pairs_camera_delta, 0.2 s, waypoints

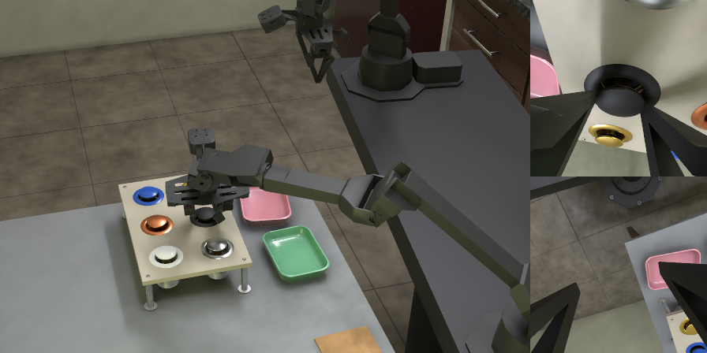R 98 -219 1811, -2 81 59, 18 59 -79, 66. L -114 64 1689, -10 42 90, -98 11 -16, 37. Camera 1131, 1 -81 -58

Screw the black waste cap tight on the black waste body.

R: position x=+0 y=+0 z=+0 | L: position x=+0 y=+0 z=+0 rotation rx=+0.4 ry=+0.3 rz=+0.2 grip=-10
